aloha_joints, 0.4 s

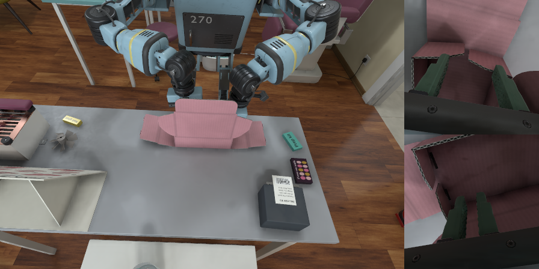R joints 111 25 -91 88 82 -78 63, 560 -80 116, 12 11 -99, -2 99 10, 15. L joints 122 17 -113 79 100 -70 -30, 562 85 91, 1 -1 -100, 100 1 1, 59. Torso joints 418. Base. Camera 1061 -42 693, -60 2 -80, -3 100 4
[2.124, 0.294, -1.965, 1.379, 1.744, -1.228, -0.525, 0.54, 1.930, 0.430, -1.596, 1.536, 1.436, -1.359, 1.106, 0.13, 0.418, 0.000, 0.000, 0.000]

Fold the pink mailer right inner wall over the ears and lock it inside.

[2.106, 0.287, -1.970, 1.363, 1.747, -1.224, -0.536, 0.53, 1.903, 0.726, -1.504, 1.664, 1.545, -1.280, 0.910, 0.00, 0.417, 0.000, 0.000, 0.000]
